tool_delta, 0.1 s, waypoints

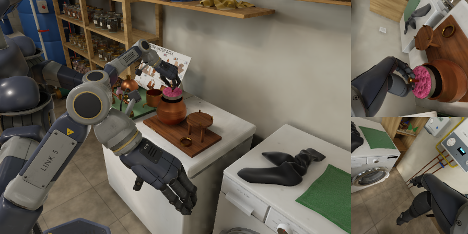R -16 396 340, 4 100 3, 96 -3 -29, 96, tips 15 -12 123, 21 106 124, 4 106 125, -13 107 122, -28 104 102. L -6 495 1089, 21 88 43, -90 0 45, 9, tips 15 -34 123, 25 -56 125, 4 -59 125, -10 -43 56, -22 -42 51. Base. Camera 712, 1 53 85, 100 -2 0

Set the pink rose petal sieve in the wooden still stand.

R501500501500500499500 L503502504504511498491t502473488i496512495m501514493r500500500l501501500 B500499499
